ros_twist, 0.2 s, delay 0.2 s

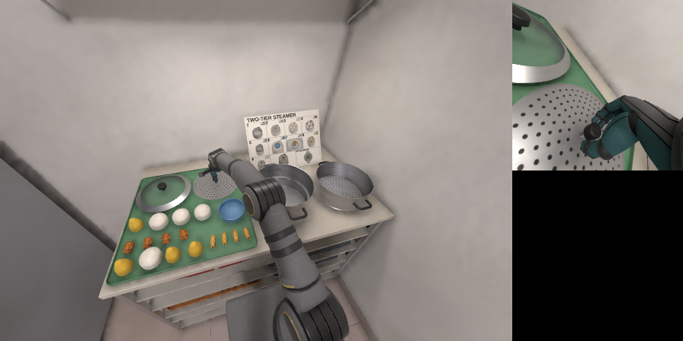R 675 163 40, 0 0 -100, 98 18 0, 30, tips 13 17 104, 18 60 105, 4 61 105. Base. Camera 22 136 618, 73 -21 -65, -27 -96 0

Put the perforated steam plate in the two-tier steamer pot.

twist: {linear: {x: 0.000, y: 0.000, z: 0.000}, angular: {x: 0.00, y: 0.00, z: 0.00}}
gripper: {position: 0.018}
thumb: {thumb_x: 0.000, thumb_y: 0.009, thumb_z: 0.000}
index: {index_x: 0.000, index_y: -0.014, index_z: 0.000}
middle: {middle_x: 0.000, middle_y: -0.014, middle_z: 0.000}
cmd_vel: {linear: {x: 0.000, y: 0.000}, angular: {z: 0.00}}
